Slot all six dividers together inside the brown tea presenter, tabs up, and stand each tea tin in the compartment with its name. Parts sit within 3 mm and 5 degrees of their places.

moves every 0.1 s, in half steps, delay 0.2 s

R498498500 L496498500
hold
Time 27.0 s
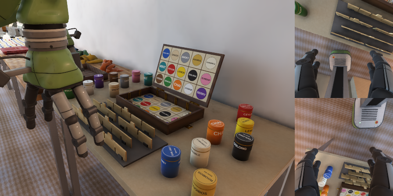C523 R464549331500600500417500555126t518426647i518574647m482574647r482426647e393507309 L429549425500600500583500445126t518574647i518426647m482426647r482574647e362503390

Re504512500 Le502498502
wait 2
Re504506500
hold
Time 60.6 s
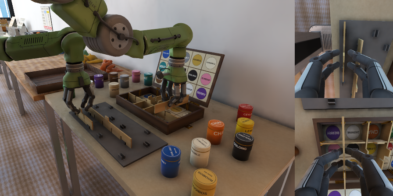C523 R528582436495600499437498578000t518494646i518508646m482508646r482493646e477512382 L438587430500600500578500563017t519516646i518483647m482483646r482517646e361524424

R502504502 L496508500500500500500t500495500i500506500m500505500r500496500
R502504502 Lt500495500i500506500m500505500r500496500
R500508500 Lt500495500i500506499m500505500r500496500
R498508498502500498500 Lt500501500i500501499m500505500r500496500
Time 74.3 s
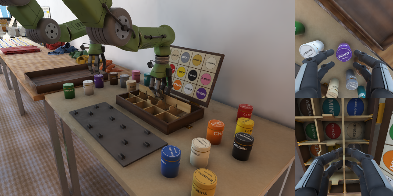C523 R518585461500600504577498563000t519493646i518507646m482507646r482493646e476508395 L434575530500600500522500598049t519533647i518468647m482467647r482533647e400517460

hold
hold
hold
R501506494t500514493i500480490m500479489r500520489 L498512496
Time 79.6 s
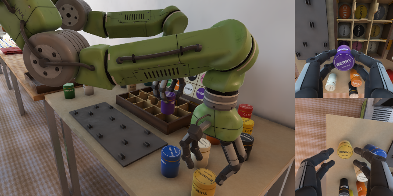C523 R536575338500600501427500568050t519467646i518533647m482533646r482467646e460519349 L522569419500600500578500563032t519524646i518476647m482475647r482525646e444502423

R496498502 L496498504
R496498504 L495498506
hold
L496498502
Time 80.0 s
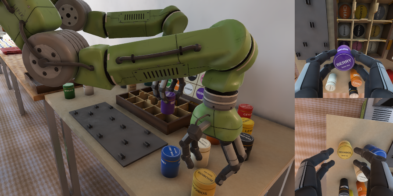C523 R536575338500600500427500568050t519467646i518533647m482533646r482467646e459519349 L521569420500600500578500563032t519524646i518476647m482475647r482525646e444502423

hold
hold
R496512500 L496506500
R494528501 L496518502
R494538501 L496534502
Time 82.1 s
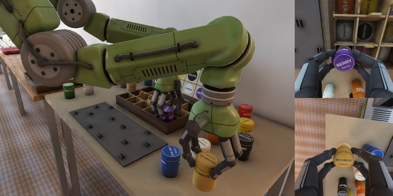C523 R535572340500600500426500567034t519475646i518525646m482525646r482475646e459518349 L521584420499600500578501563040t519528647i518472647m482472647r482529646e447499423

R499480604500464502500 L495446506t500503500i500497500m500497500r500502500
R498494608500462500500 L481460530i500496500m500497500r500502500
R498498610502460500500 L464482559m500497500
R498500610502460500500 L450498584
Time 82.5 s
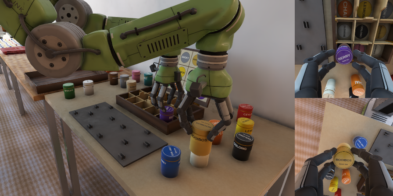C523 R535562357500600499413500550033t519476646i518525646m482524646r482475646e460515352 L521576420500600500578500563044t519530647i518470647m482470647r482531647e444502424

R498498610502460500500 L445500595r500501500
R496498610502462500500 L443500599t499501500
R496496610502462500500 L443498599
R498498608502462500500 L445498599
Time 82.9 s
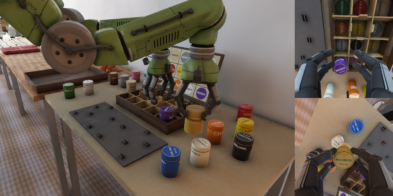C523 R536562379500600499403500524033t519476646i518525646m482524646r482475646e464515356 L513574435500600500578500563049t519532647i518467647m482467646r482532647e435509430

R498498608502460500500 L445498597
R498498608502460500500 L445498599
R498496608502460498500 L443500599
R498496608502462498500 L443498599
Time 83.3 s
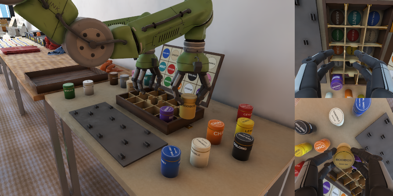C523 R535562401499600499400499497033t519476646i518525646m482524646r482475646e470513364 L502573456500600500578500563050t518533647i518467647m482467646r482533647e426514437

R498496610502462498500 L443498599
R498498610502462500500 L443498597
R498498608502460500500 L443498597
R498496608502460498500 L445498597
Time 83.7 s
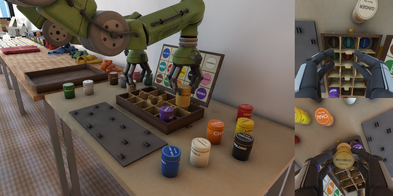C523 R535562424500600499404500470033t519476646i518525646m482524646r482475646e477509375 L490573476500600499578500563050t518533647i518467647m482467646r482533647e420516443

R499496604502462498500 L445498597
R498496586502468498500 L445498597
R498500564502476498500 L445496597
R499514534 L445496595
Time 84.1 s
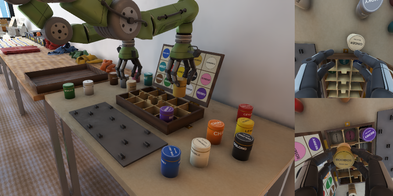C523 R535562446500600499416499445033t519476646i518525646m482524646r482475646e483502389 L479573496500600499578500563050t518533647i518467647m482467646r482533647e417515451

R499528512504496500500 L445496593
R500532498 L445496595
R500526496 L445496595
R500514496 L445496595
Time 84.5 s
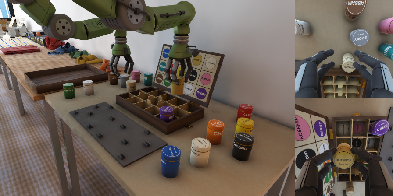C523 R535565455500600499423499437033t519476646i518525646m482524646r482475646e485498396 L468573517500600499578501563050t518533647i518467647m482467646r482533647e415512460

L447496592
L455496576
L467498555
L481506528
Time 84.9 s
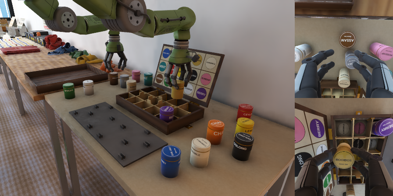C523 R536569455500600500423500437033t519476646i518525646m482524646r482475646e485499396 L457573536500600499578501563050t518533647i518467647m482467646r482533647e414506472

L493514507
L498512496
hold
L500498496
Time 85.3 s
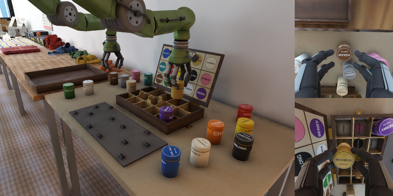C523 R535569455500600500423500437033t519476646i518525646m482524646r482475646e485499395 L453575544500600499578501563050t518533647i518467647m482467646r482533647e414501478

hold
hold
hold
Rt499512496i501483495m501484495r501516495 L499496494
R501498494i501483495m501484495r501516495 L501496492
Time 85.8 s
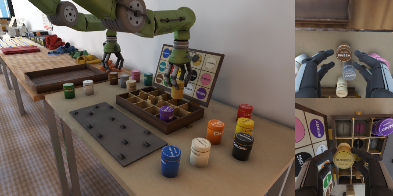C523 R535569455500600500423500437033t519476646i518525646m482524646r482475646e485499395 L453575544500600500578500563050t518533647i518467647m482467646r482533647e414501478

Ri501483495m501484496r501516496
Ri501483495m501484496r501516496
Ri501483495m501484495r501516495
Ri501483495m501484495r501516495 L498498498
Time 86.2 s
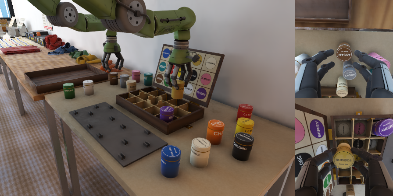C523 R536569454500600500423500437033t519476646i518525646m482524646r482475646e485499395 L453575544500600500578500563050t518533647i518467647m482467646r482533647e414502477

R498508496 L498504498
R500528496 L498518498
R500546496i501483495m501484495r501516495 L500530498
R500556498i501483495m501484495r501516495 L500536498
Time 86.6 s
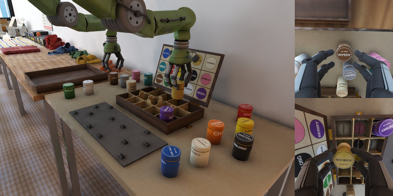C523 R536569454500600500423500437033t519476646i518525646m482525646r482475646e485500395 L453576544500600500578500563050t518533647i518467647m482467646r482533647e414502478

R498552498i501483495m501484495r501516495 L500534498t500495500i500505500m500505500r500495500
R498538498i501483495m501484495r501516495 L498526496
R498522496i501483495m501484495r501516495 L498516496t500495500i500505500m500505500r500495500
R496512496i501483495m501484495r501516495 Lt500495500i500505500m500505500r500495500
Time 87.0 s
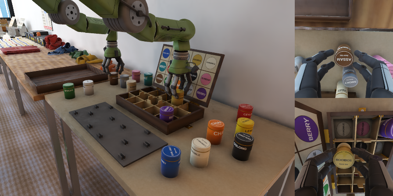C523 R536580454499600500423499437033t519476646i518525646m482525646r482475646e487499397 L453583544499600500578501563049t518532647i518468647m482468647r482532647e415500480

R498506496t500506499i501491498m501491498r501509498 L498500496t500495500i500505500m500505500r500495500
Rt500501500i500499500m500499500r500501500 Lt500495500i500505500m500505500r500495500
R498502496t500499500i500501500m500501500r500499500 Lt500498499i500503499m500503499r500497499
Rt500498500i500501500m500501500r500498500 L498500496t500494498i500509497m500509497r500491497
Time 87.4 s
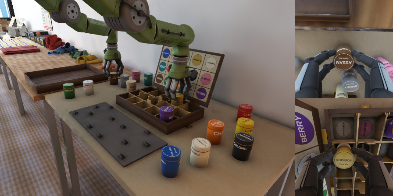C523 R536584454500600500423500437033t519476646i518525646m482525646r482475646e487499397 L453586544500600500578500563037t518526647i518473647m482473647r482527647e416499481

Rt500498500i500502500m500502500r500498500 L498488496t500489496i500516495m500516495r500484495
Rt500498500i500502500m500502500r500498500 L498464496t500488496i500517495m500517495r500483495
R498492496t500498500i500503500m500503500r500498500 L501434494
R498476496i500502500m500502500 L501406488
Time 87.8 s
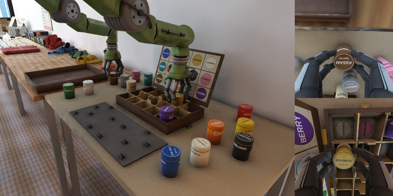C523 R536584454500600500423500437038t519473646i518527647m482527647r482473646e487499398 L453585544500600500578501563034t518525646i518475646m482475646r482525646e416499480

R498460496 L509398467
R498446496t500499500r500499500 L520410438
R500448480t499496500i500503500m500504500r500496500 L530440412
R503470448 L538470397
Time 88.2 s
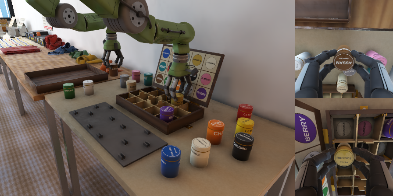C523 R536580454500600500423500437042t519471647i518530647m482529647r482471646e487500396 L454569542500600501578500563033t518525646i518475646m482475646r482525646e413504475

R504492416m500503500 L540490389
R506500394 L541496385
R506498386498500500500i500501500 L539498385
R507498382 L539498385
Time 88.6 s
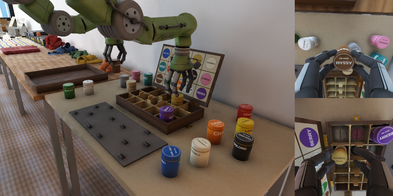C523 R536574446500600501423501437048t518468647i518532647m482533647r482468646e483505389 L461562523500600501578500563033t518525646i518475646m482475646r482525646e413511462

R507498384 L538500387
R507500384 L540500387
R507500384 L540498389
R507500384 L538498389
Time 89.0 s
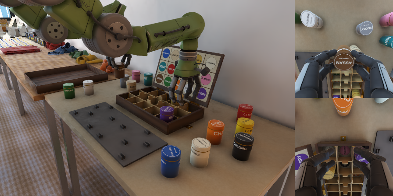C523 R538573423501600501423501437049t518468647i518533647m482533647r482467646e477512374 L469561500500600501578500563033t518525646i518475646m482475646r482525646e412515450

R507500384 L533498401
R507500384 L528500418
R505498384 L519506446
R506498386 L506522474
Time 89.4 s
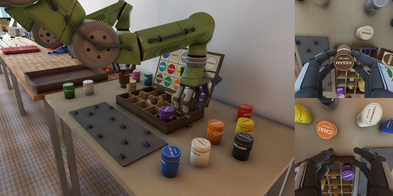C523 R540573400501600501423501437049t518468647i518533647m482533647r482467646e471515363 L477561478499600501578500563033t518525646i518475646m482475646r482525646e411518441

R503498398 L501532494
R503498418 L498532502
R501504446 L498522502500500498500
R500514474
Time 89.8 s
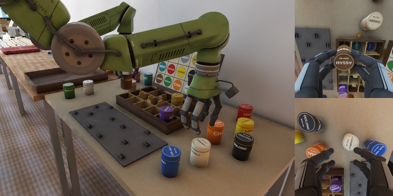C523 R541573377500600501423501437049t518468647i518533647m482533647r482467646e466516356 L480565470499600500578501563033t518525646i518475646m482475646r482525646e411519439

R499518492
hold
hold
hold
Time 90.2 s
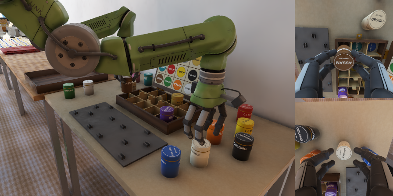C523 R542575370500600500423500437049t518468647i518533647m482533647r482467646e466516354 L480568471500600500578500563033t518525646i518475646m482475646r482525646e411519438

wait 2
R496500502 L496500502
hold
R496498502 L496500502
hold
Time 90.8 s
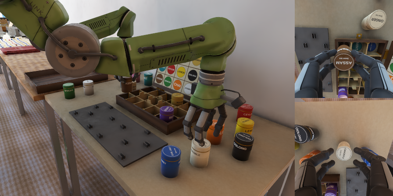C523 R542575370500600500423500437049t518468647i518533647m482533647r482467646e466516354 L480568471500600500578500563033t518525646i518475646m482475646r482525646e411519438

hold
R498514502 L498508502
R496528502 L498520502
R496538502 L498534502
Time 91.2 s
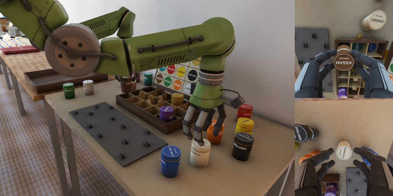C523 R541575370500600500423500437049t518468647i518533647m482533647r482467646e465516354 L479569471500600500578500563033t518525646i518475646m482475646r482525646e410519439

R498536500t500503500i500497500m500497500r500503500 L498542500
R500530500t500505500i500495500m500495500r500505500 L498546500
R498520500i500495500m500495500 L498544500
R496512500t500505500i500495500m500495500r500505500 L496532500
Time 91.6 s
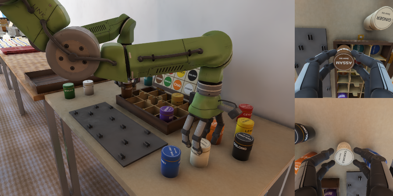C523 R541583370500600500423500437047t518469647i518532647m482532647r482468646e466518354 L479576471500600500578500563033t518525646i518475646m482475646r482525646e410520438

Rt500505500i500495500m500495500r500505500 L496522500
R498500500t500505500i500495500m500495500r500505500 L496512500
Rt500501500i500498500m500498500r500501500 L498508500t500492498i500512497m500512497r500488497
Rt500505498i500492498m500492498r500507498 L500504500t500497499i500504499m500504499r500496499
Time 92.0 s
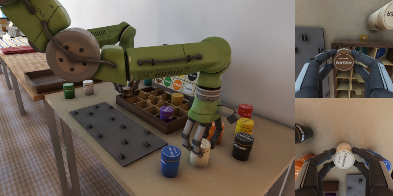C523 R541586370500600500423500437038t518474647i518527647m482527647r482473647e465518354 L479583471500600500578500563033t518525646i518475646m482475646r482525646e409521438

R498496500t500509497i500486496m500485496r500513496 Lt500501500i500499500m500499500r500501500
R498478500t500513496i500482494m500482494r500517495 L498502500t500501500i500499500m500499500r500501500
R500452500 Lt500502500i500499500m500498500r500502500
R500424504i500484495 Lt500502500i500498500m500498500r500502500
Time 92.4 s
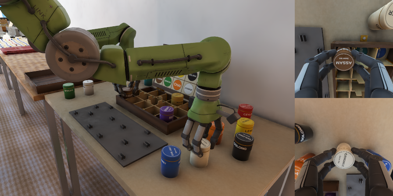C523 R541585370500600500423500437035t518475646i518525647m482526647r482475646e465518354 L479584471500600500578500563036t518526646i518474646m482474646r482526646e410521438

R499406514 L496498500t500503500i500498500m500498500r500503500
R500408540 L496484500t500502500r500502500
R504424567 L498468500t500501500i500498500
R506454591 L500452500m500499500
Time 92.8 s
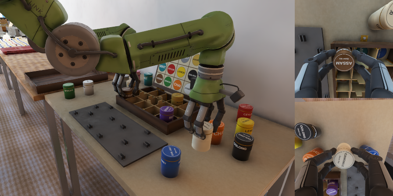C523 R541570372501600500423501437034t518475646i518525646m482525646r482475646e465516355 L479584471500600500578500563041t518529646i518472646m482471646r482529646e409521438

R507478603 L494446503t500503500i500497500m500497500r500503500
R506492607 L468460517t500504500i500496500m500496500r500504500
R506496609 L439482535i500497500
R506496609 L413498548
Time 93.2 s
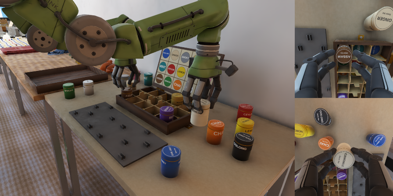C523 R543562391500600499423500437034t518475646i518525646m482525646r482475646e471512360 L479574472500600500578499563045t518530646i518469647m482470646r482530646e409520438

R504496609 L402498557
R506496609 L398498559
R506498607 L398498559
R508498607 L400498559
